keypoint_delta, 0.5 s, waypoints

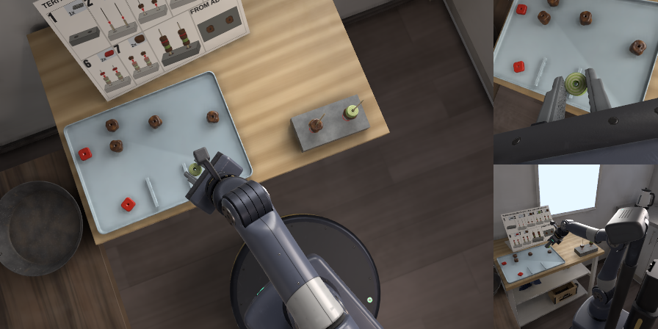R -121 870 93, -51 78 36, 58 0 81, 26. Base. Camera 1869, -1 99 12, 100 1 0

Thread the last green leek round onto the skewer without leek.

R599469534528501546542501520 B500500500
